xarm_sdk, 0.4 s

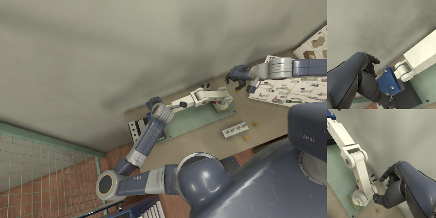R 403 -129 363, 0 0 -100, 91 42 0, 21, tips 15 22 124, 15 72 126, 7 43 74, -10 40 66, -22 39 60. L 445 248 301, 0 11 -99, -100 0 0, 71, tips 15 12 123, 15 -105 124, 6 -43 76, -10 -40 66, -21 -39 59. Base. Camera 98 245 1065, 41 -3 -91, -34 -93 -13
right.set_servo_cartesian([402.5, -128.7, 362.6, 179.9, 0.2, 115.1])
right.set_gripper_position(187)
right.move_thumb(15.1, 21.7, 124.3)
right.move_index(14.8, 72.3, 125.8)
right.move_middle(6.6, 43.5, 74.0)
right.move_ring(-9.8, 40.3, 65.9)
right.move_little(-21.6, 39.0, 59.7)
left.set_servo_cartesian([444.9, 248.3, 300.9, -179.7, 6.4, -90.0])
left.set_gripper_position(629)
left.move_thumb(14.8, 12.0, 122.9)
left.move_index(15.3, -104.8, 124.0)
left.move_middle(6.0, -43.3, 75.8)
left.move_ring(-9.8, -40.0, 65.7)
left.move_little(-21.4, -39.1, 59.2)
base.move(0.0, 0.0, 0.0)

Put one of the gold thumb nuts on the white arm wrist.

right.set_servo_cartesian([402.7, -128.6, 362.6, 179.8, 0.2, 115.1])
right.set_gripper_position(186)
right.move_thumb(15.0, 21.8, 124.3)
right.move_index(14.6, 71.9, 125.7)
right.move_middle(6.5, 43.7, 73.4)
right.move_ring(-9.8, 40.4, 65.7)
right.move_little(-21.4, 39.0, 59.7)
left.set_servo_cartesian([433.4, 225.9, 306.6, -179.8, 5.9, -90.5])
left.set_gripper_position(416)
left.move_thumb(14.7, -5.5, 124.1)
left.move_index(14.3, -89.7, 125.3)
left.move_middle(6.0, -43.8, 74.5)
left.move_ring(-9.8, -39.9, 65.7)
left.move_little(-21.2, -38.5, 58.9)
